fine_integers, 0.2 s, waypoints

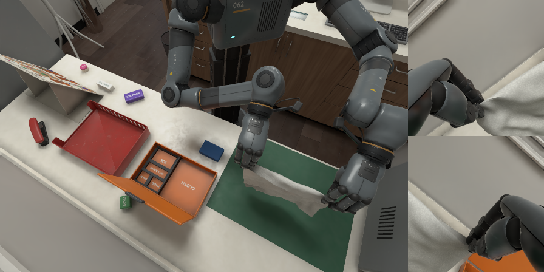R 594 -161 270, 32 -20 -93, 77 -52 38, 0, tips 14 42 124, 24 48 124, 6 52 125, -13 48 121. L 734 2 272, 27 -26 -92, -67 64 -38, 0, tips 15 -39 124, 24 -51 125, 6 -51 125, -13 -48 121. Base. Camera 747 -298 800, -45 5 -89, 22 97 -5
59409,-16147,27009,24670,13100,2716,0,1448,4165,12362,2357,4816,12419,560,5176,12545,-1262,4772,12109,73383,222,27182,-11562,27050,-5365,0,1544,-3924,12356,2382,-5119,12515,560,-5053,12523,-1263,-4785,12110,0,0,0

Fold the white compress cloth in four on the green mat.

58559,-15493,24927,24728,13121,2683,0,2208,7876,10293,2191,2622,11247,560,3843,11795,-1271,4764,12109,72626,1042,25125,-11560,27039,-5375,0,2224,-7611,10357,2213,-2742,11329,560,-3775,11833,-1312,-4826,12104,-2,1,-1
